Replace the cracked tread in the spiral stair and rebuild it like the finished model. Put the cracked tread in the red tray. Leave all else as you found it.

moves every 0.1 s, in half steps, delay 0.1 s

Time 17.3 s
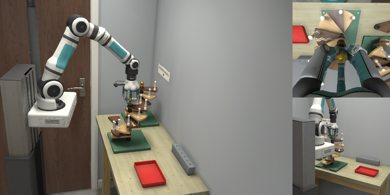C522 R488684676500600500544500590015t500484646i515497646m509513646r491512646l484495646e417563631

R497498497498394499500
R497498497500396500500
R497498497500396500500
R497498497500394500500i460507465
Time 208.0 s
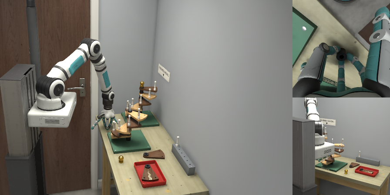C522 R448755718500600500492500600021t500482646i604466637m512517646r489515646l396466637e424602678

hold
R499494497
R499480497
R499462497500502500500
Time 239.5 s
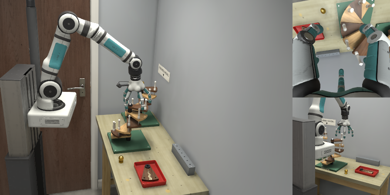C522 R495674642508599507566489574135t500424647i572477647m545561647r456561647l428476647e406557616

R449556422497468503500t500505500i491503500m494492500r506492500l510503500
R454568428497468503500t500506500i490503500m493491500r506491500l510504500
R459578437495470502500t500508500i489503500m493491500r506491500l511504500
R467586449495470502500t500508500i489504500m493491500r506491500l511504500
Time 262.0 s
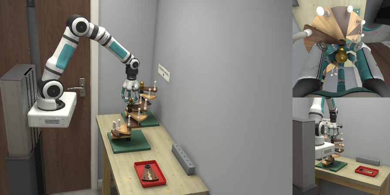C522 R488684676500600500413500550024t500480645i518494644m512516644r489516644l482494644e417563632

R499498497501394498500t500496502r497503502
R499496497501394498500t500496502i503498502r498503502l496499502
R497498497500414500500t500512494i484505491m490487491r510487491l516505491
R496498498500444500500t500524486i469510478m481474479r519474479l531510478
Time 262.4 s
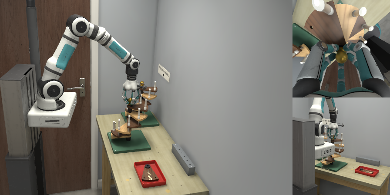C522 R488684676500600500402500480023t500480645i518494645m511515645r488515645l483494645e417563632

R498498499500472500500t500498502i504499502m502503502r498503502l496499502
R499494497501492498500t500503499i491503496m495493496r506493496l509504496
R499496497501506498500t500515491i476507484m485480484r516481484l523509484
R499498497500512500500t500525482i465511470m479470470r523471470l534512470
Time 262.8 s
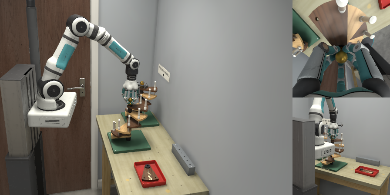C522 R488684676500600500404500471017t500484644i516495644m510513644r489513644l485495644e417563632

R499496497500540500500t500523483i466511471m479472471r522473471l533512471
R499494497500576500500t500522484m479472472r521473472
R499494497500598500500
R499494497500604500500l532512472
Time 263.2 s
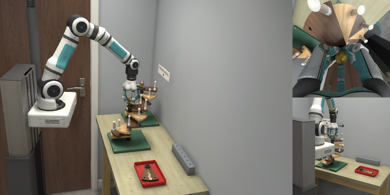C522 R488684676500600500401500517016t500485644i516495644m510513644r490513644l485495644e417563632

R499494497500606500500
R498494499501606498500
R498494499501606498500
R498494499500606500500
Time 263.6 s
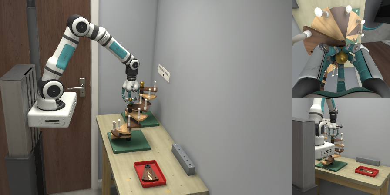C522 R488684676500600500442500581016t500485644i516495644m511513644r490513644l485495644e417563632

R498494499502606501500
R498494499501606498500
R498494499500604500500
R498494499500604500500
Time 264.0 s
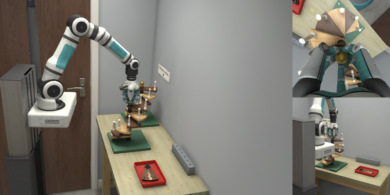C522 R488684676500600500516500599016t500484644i516494644m511513644r490513644l485495644e417563632

R498494499500606500500
R500494500501606498500
R500494500503606499500
R500494500502606501500
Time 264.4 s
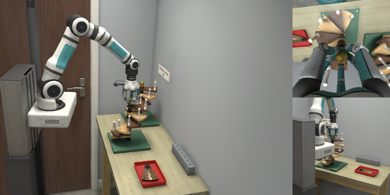C522 R488684676500600500581500559016t500484644i516494644m511513644r490512644l485495644e417563632

R500494500500606500500
R500494500500604500500m478473471r522474472
R500494500501604498500
R501494498501606498500
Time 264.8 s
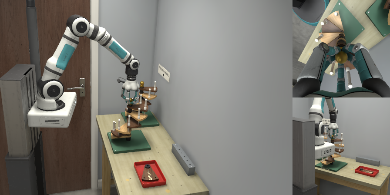C522 R488684676500600500599500486016t500484644i516494644m510513644r490513644l485495644e417563632

R501494498503606499500
R501494498502606501500
R501494498500606500500
R501494498500606500500
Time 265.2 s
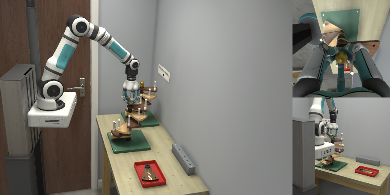C522 R488684676500600500552500414016t500485644i516495644m510513644r490513644l485495644e417563632

R501494498501604498500
R501494498501604498500
R501494498501606498500
R501494498502606501500
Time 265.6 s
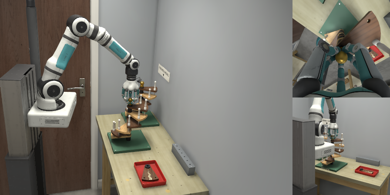C522 R488684677500600500487500401016t500485644i516495644m510513644r490513644l485495644e417563632

R501494498502606501500
R499494497501596498500
R499494497501558498500
R499494497500520500500
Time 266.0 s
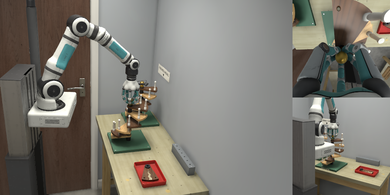C522 R488684677500600500430500428016t500485644i516495644m510513644r490513644l485495644e417563632

hold
hold
R499494497501498498500t500515490i475509481m483480481r517481482l524509482
R499494497501496498500t500505498i492503496m494493496r506494496l508503496
